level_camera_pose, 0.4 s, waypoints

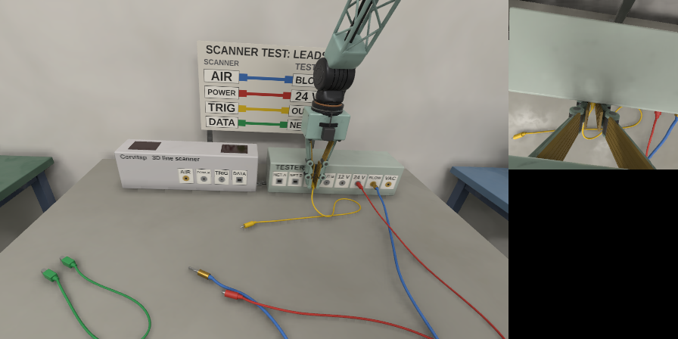R 221 439 728, 0 100 0, 100 0 3, 12. Camera 507, 3 49 87, 100 -5 0
R555610432500600500600500503012

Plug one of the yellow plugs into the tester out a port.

R555610432500600499600500503030
